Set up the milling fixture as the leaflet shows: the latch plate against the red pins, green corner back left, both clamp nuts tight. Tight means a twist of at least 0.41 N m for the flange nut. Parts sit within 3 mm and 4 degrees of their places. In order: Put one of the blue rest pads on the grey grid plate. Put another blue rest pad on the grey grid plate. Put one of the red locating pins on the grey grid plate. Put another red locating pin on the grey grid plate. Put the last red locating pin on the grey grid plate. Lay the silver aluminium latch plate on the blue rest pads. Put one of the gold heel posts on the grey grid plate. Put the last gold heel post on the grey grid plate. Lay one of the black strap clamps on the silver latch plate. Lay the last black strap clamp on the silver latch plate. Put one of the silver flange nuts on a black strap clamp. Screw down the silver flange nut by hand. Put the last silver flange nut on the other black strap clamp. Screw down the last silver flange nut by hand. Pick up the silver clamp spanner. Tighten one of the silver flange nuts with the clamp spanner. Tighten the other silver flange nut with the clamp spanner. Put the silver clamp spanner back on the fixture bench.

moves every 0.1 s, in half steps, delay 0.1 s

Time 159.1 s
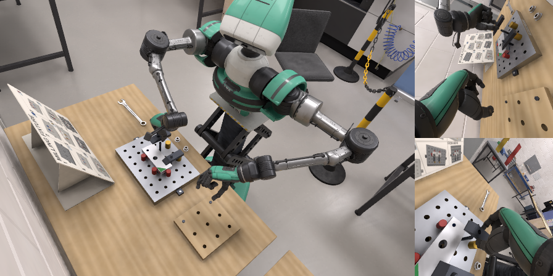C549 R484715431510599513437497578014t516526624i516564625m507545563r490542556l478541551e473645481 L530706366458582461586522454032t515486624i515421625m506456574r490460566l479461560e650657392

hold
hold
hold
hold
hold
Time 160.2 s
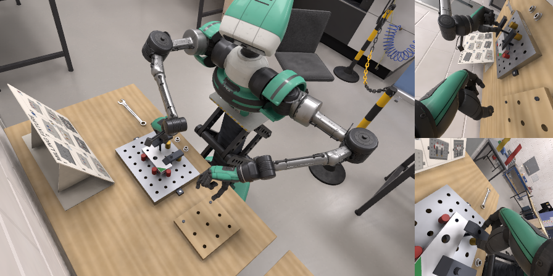C549 R484717430514598516436496577014t516526624i516564625m507545563r490542556l478541551e474645480 L530706366458582461586522454032t515486624i515421625m506456574r490460566l479461560e650658392

R501504503500500500500e507490494
R501508503e507492494
R500506500e506492496
Re504498495
hold
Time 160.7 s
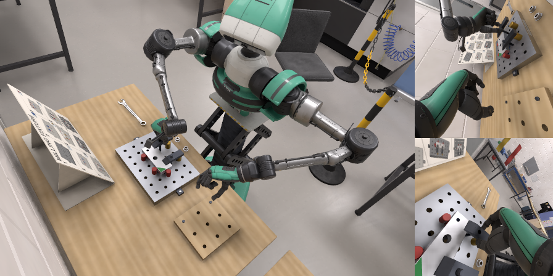C549 R484719430514598516436496577014t516526624i516564625m507545563r490542556l478541551e477642479 L530706366458582461586522454032t515486624i515421625m506456574r490460566l479461560e650657392

hold
hold
hold
hold
R500504500
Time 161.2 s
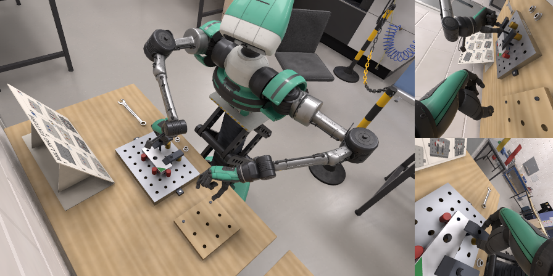C549 R485719430514598516436496577014t516526624i516564625m507545563r490542556l478541551e477642479 L530706366458582461586522454032t515486624i515421625m506456574r490460566l479461560e650657392

R500512500
R500516500
R500514500
R500514500
R499512502
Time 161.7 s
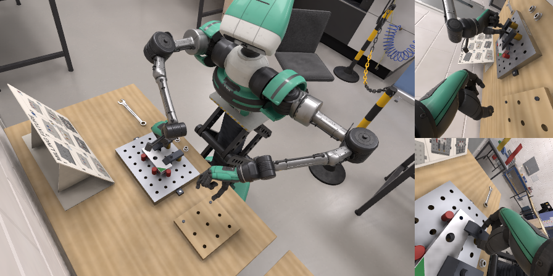C549 R485723430514598516436496577014t516526624i516564625m507545563r490542556l478541551e477644478 L530706366458582461586522454032t515486624i515421625m506456574r490460566l479461560e650657392

R499506502
hold
R500500500
hold
R500502500t501510498i501490497
Rt500503499i500497499
R500500500t500499500i500501500
Rt500499500
R500494500t500498500i500502500
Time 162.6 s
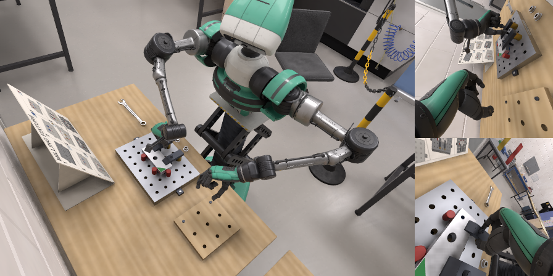C549 R484724430514598516436496577016t516525624i516566625m507545563r490542556l478541551e477645478 L530706366458582461586522454032t515486624i515421625m506456574r490460566l479461560e650657392

R502474501t500498500i500502500
R502452501t500495500i500507500m500499502r500499501l500499501e501470507
R503446503500494500500t500496500i500506500m500499505r500497503l501498503e503466508
R504454506500488500500t500498500m500498507r500499506l501498505e500466515
R504470506499476502500m500499507r500499505
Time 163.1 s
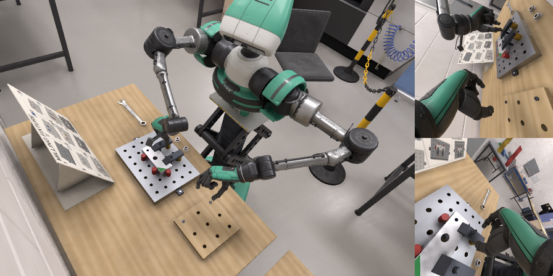C549 R485715431513598516434496575023t515520624i516572625m507544566r490540558l479540553e477640479 L530706366458582461586522454032t515486624i515421625m506456574r490460566l479461560e650658392

R506488507499468502500m500500506
R507498508498464499500r500500502l500500502
R506500507497464501500i499500500r500500502
R507502508497462501500m500500501l500500502
R507502508497462501500r500500502l500500502
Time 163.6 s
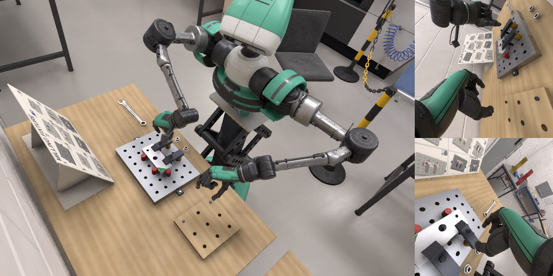C549 R486713433506598518413497548023t515521624i515573625m507544573r490540564l479539558e475634483 L530706366458582461586522454032t515486624i515421625m506456574r490460566l479461560e650657392

R507502508497464501500r500500502
R509502509497464501500
R507502510497464501500l500500501
R507502510498464499500e496482518
R507502510498464499500
